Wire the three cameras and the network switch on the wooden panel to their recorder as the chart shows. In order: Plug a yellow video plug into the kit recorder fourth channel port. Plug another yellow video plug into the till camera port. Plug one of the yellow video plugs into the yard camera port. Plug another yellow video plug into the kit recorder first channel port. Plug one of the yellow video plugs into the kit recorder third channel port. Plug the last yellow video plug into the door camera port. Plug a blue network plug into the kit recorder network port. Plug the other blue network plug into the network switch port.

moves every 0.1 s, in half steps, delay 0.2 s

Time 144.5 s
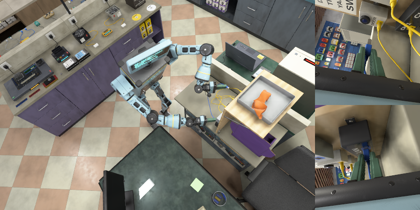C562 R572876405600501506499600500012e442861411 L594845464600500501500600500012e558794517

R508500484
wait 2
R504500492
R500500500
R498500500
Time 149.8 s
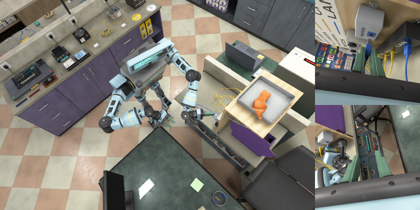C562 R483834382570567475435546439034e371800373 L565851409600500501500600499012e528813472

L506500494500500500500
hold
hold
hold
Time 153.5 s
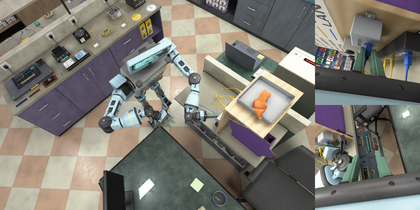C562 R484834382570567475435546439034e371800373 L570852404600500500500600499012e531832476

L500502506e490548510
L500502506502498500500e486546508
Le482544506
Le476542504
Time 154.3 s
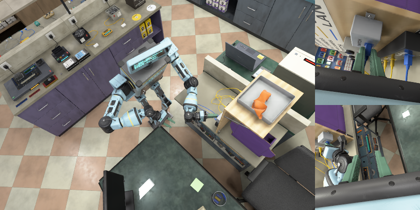C562 R484834382570567475435546439034e371800373 L570851404600500500500600499012e524851480

Le464534501
L500504508e458532499
L500504508502498502522e458528497
Le472516498
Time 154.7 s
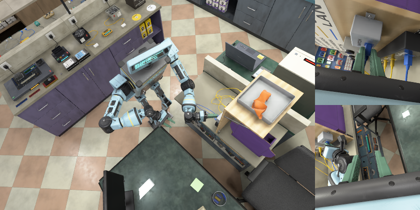C562 R484834382570567475435546439034e371800373 L570851404600499500501600499012e517859480

L500504506
L500500500500498500500
hold
hold
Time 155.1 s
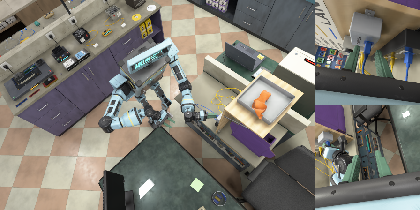C562 R484834382570567475435546439034e371800373 L570852405600500501500600500034e512862480

L500498500
L496498500
L490498500
L476496500
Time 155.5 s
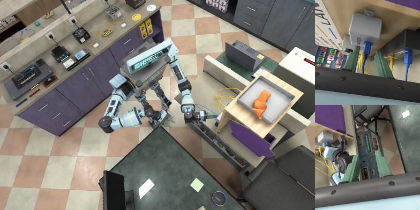C562 R484834382570567475435546439034e371800373 L570852404600500502500600500034e511862480

L462494499
L448490507
L438484517
L435472533e476532514
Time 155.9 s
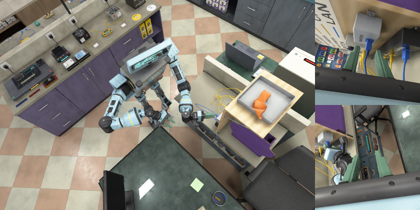C562 R484834382570567475435546439034e371800373 L564851404600500501500600500034e510863479

L435464545e480534520
L441452553e492524518
L445438555
L453432551e482512504
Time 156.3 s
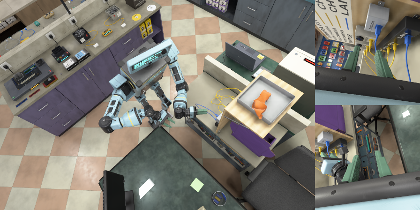C562 R484834382570567475435546439034e371800373 L550844412600500501500600500034e505869483

L463436543500496500500e474506496
L472448532
L482464520
L492482510
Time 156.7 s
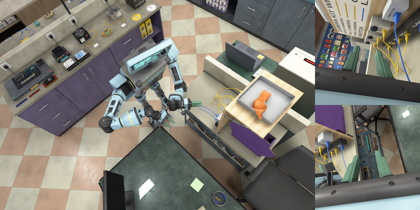C562 R484834382570567475435546439034e371800373 L540830422600501501499600500034e502872484

hold
hold
hold
hold
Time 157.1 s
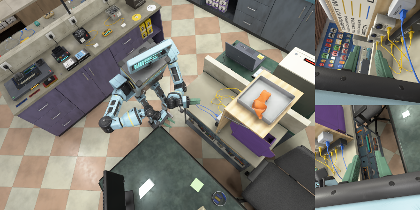C562 R484834382570567475435546439034e371800373 L538827424600500502500600500034e501871483

hold
hold
hold
hold
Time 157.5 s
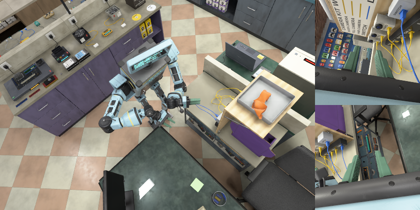C562 R484834382570567475435546439034e371800373 L538827424600500502500600500034e501871483

hold
hold
hold
hold
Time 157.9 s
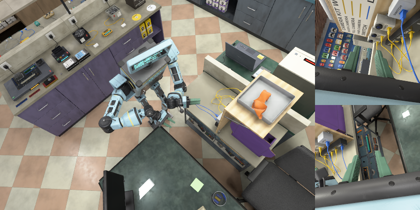C562 R484834382570567475435546439034e371800373 L538827424600500502500600500034e501871483

done
